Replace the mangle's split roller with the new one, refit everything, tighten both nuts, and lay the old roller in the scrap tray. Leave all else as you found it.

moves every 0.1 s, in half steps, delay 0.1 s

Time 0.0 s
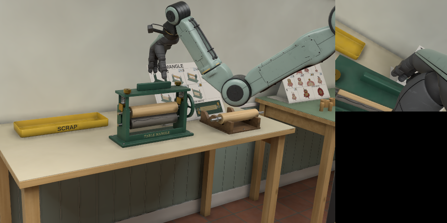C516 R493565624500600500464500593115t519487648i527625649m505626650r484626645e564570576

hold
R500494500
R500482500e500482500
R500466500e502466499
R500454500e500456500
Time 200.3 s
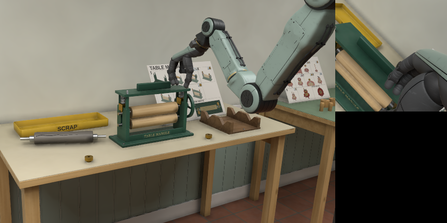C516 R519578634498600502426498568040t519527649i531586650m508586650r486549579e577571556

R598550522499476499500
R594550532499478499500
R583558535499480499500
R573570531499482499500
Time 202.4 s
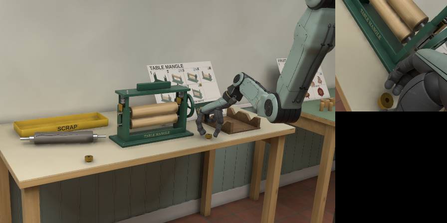C516 R551633644500600500411500546036t519529649i531585650m508584650r486549579e596578550

Rt500504500i500496500m500495500
Rt500504500m500495500
Rt500504500i500496500m500495500
Rt500504500i500496500m500495500
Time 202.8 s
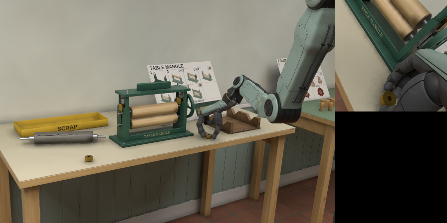C516 R551634644500600500411500546025t519535649i531580650m508578650r486549579e596578550

Rt500499500m500499500
Rt500505499i500499500m500498499
Rt501513496i499497499m500495497r500500497
Rt502519494i499495498m500493496
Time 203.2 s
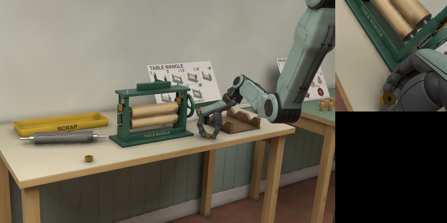C516 R551634644500600500411500546022t519535649i531578650m508576650r486549579e596578550

Rt501514496m500494497r500500496
R500498500i499493498m500493497r500500497
R500488500m500492498r500500497
R500476500r500501497
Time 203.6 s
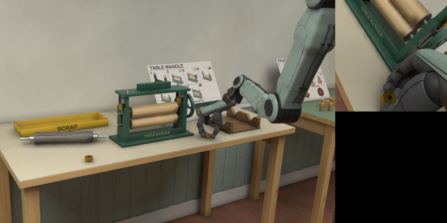C516 R551634644500600500411500546020t520538648i531579650m508576649r486549575e596578550

R500460500
R499444499r500501497
R500424500t501515496i499492498m499492497r500501497
R500408500t501517495i499491498m499491496r500501497
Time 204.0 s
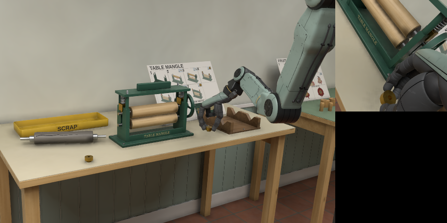C516 R551624644500600500411500546020t520538648i531578650m508575650r486550571e596578551

R500402500t501518495m499490496r500501497
R499402501r500501498
R493402504499498499500
R486402509497494500500
